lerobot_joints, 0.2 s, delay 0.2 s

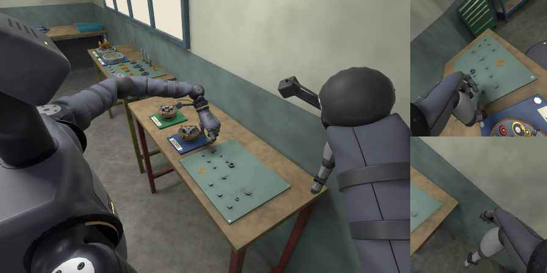R joints 101 60 -64 111 -101 98 -133, 506 -275 356, 0 0 -100, 100 0 0, 96, tips 15 -12 123, 21 106 124, 4 106 125, -13 107 122, -28 104 102. L joints 84 48 -98 66 129 -68 -82, 588 276 51, 0 0 -100, -4 100 0, 12, tips 18 -27 107, 17 -66 108, 6 -43 74, -10 -40 66, -21 -39 59. Torso joints 704. Base. Camera 131 -389 672, 45 67 -60, 83 -56 0
{"right_j1.pos": 100.7, "right_j2.pos": 60.2, "right_j3.pos": -63.6, "right_j4.pos": 111.1, "right_j5.pos": -100.7, "right_j6.pos": 97.5, "right_j7.pos": -133.0, "right_grip.pos": 100, "right_thumb_x.pos": 14.9, "right_thumb_y.pos": -12.0, "right_thumb_z.pos": 123.1, "right_index_x.pos": 21.1, "right_index_y.pos": 105.6, "right_index_z.pos": 124.2, "right_middle_x.pos": 3.9, "right_middle_y.pos": 106.3, "right_middle_z.pos": 125.3, "right_ring_x.pos": -12.5, "right_ring_y.pos": 106.7, "right_ring_z.pos": 121.6, "right_little_x.pos": -28.1, "right_little_y.pos": 104.4, "right_little_z.pos": 102.2, "left_j1.pos": 83.5, "left_j2.pos": 47.7, "left_j3.pos": -97.6, "left_j4.pos": 65.6, "left_j5.pos": 128.8, "left_j6.pos": -67.6, "left_j7.pos": -81.7, "left_grip.pos": 13, "left_thumb_x.pos": 17.5, "left_thumb_y.pos": -27.5, "left_thumb_z.pos": 106.7, "left_index_x.pos": 17.5, "left_index_y.pos": -66.5, "left_index_z.pos": 107.7, "left_middle_x.pos": 5.9, "left_middle_y.pos": -43.3, "left_middle_z.pos": 73.9, "left_ring_x.pos": -9.6, "left_ring_y.pos": -40.4, "left_ring_z.pos": 65.6, "left_little_x.pos": -20.9, "left_little_y.pos": -39.2, "left_little_z.pos": 58.9, "t1.pos": 703.8, "forward.pos": 0.0, "left.pos": 0.0, "turn_left.pos": 0.0}

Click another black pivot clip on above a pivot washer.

{"right_j1.pos": 100.7, "right_j2.pos": 60.3, "right_j3.pos": -63.6, "right_j4.pos": 111.3, "right_j5.pos": -100.7, "right_j6.pos": 97.6, "right_j7.pos": -132.8, "right_grip.pos": 100, "right_thumb_x.pos": 14.9, "right_thumb_y.pos": -12.0, "right_thumb_z.pos": 123.1, "right_index_x.pos": 21.1, "right_index_y.pos": 105.6, "right_index_z.pos": 124.3, "right_middle_x.pos": 3.9, "right_middle_y.pos": 106.3, "right_middle_z.pos": 125.3, "right_ring_x.pos": -12.6, "right_ring_y.pos": 106.7, "right_ring_z.pos": 121.6, "right_little_x.pos": -28.2, "right_little_y.pos": 104.3, "right_little_z.pos": 102.2, "left_j1.pos": 80.1, "left_j2.pos": 38.2, "left_j3.pos": -96.1, "left_j4.pos": 53.9, "left_j5.pos": 129.0, "left_j6.pos": -73.5, "left_j7.pos": -92.1, "left_grip.pos": 13, "left_thumb_x.pos": 17.1, "left_thumb_y.pos": -27.2, "left_thumb_z.pos": 106.2, "left_index_x.pos": 17.4, "left_index_y.pos": -66.3, "left_index_z.pos": 107.6, "left_middle_x.pos": 5.9, "left_middle_y.pos": -43.5, "left_middle_z.pos": 74.3, "left_ring_x.pos": -9.7, "left_ring_y.pos": -40.3, "left_ring_z.pos": 65.8, "left_little_x.pos": -20.6, "left_little_y.pos": -39.3, "left_little_z.pos": 59.0, "t1.pos": 704.1, "forward.pos": -0.1, "left.pos": 0.0, "turn_left.pos": 0.0}
